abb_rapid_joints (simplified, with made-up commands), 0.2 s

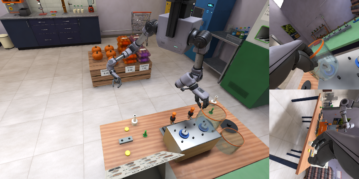R joints -6 38 85 99 -74 -156, 399 -341 171, 67 38 -64, -50 87 0, 36, tips 15 21 125, 23 72 125, 5 72 126, -11 40 66, -27 38 59. L joints -18 5 127 -54 -95 71, 286 439 357, 5 38 -92, -14 -91 -38, 0, tips 15 -40 123, 21 -54 125, 5 -53 125, -12 -42 56, -28 -39 51. Torso joints 607. Base. Camera 1088 511 1038, -58 -50 -64, -67 74 3
T_ROB_R: MoveAbsJ [-6.0,38.2,85.0,99.2,-74.3,-156.0], v10, fine, tool0;
T_ROB_R: g_MoveTo 36.2;
T_ROB_R: Set_thumb [14.9,21.2,124.5];
T_ROB_R: Set_index [22.7,72.2,125.5];
T_ROB_R: Set_middle [5.0,72.5,125.6];
T_ROB_R: Set_ring [-11.3,40.1,65.8];
T_ROB_R: Set_little [-27.1,37.8,59.1];
T_ROB_L: MoveAbsJ [-18.3,5.2,127.3,-54.4,-95.5,70.8], v10, fine, tool0;
T_ROB_L: g_MoveTo 0.0;
T_ROB_L: Set_thumb [15.0,-40.1,123.4];
T_ROB_L: Set_index [21.0,-53.6,124.8];
T_ROB_L: Set_middle [5.0,-52.7,125.5];
T_ROB_L: Set_ring [-11.7,-42.4,55.8];
T_ROB_L: Set_little [-27.6,-39.5,51.4];
Set_torso [607.5];
Set_base [0.0,0.0,0.0];

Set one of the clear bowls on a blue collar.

T_ROB_R: MoveAbsJ [-5.9,38.2,85.0,99.2,-74.3,-155.9], v10, fine, tool0;
T_ROB_R: g_MoveTo 36.1;
T_ROB_R: Set_thumb [15.0,20.7,124.5];
T_ROB_R: Set_index [22.9,72.7,126.0];
T_ROB_R: Set_ring [-11.4,40.4,66.0];
T_ROB_R: Set_little [-27.4,37.8,58.8];
T_ROB_L: MoveAbsJ [-18.6,4.4,126.3,-56.0,-94.0,71.6], v40, fine, tool0;
T_ROB_L: Set_thumb [21.0,-77.7,100.8];
T_ROB_L: Set_index [19.0,-33.1,114.2];
T_ROB_L: Set_middle [5.0,-31.7,111.5];
T_ROB_L: Set_ring [-11.6,-42.4,55.7];
T_ROB_L: Set_little [-27.4,-39.6,51.3];
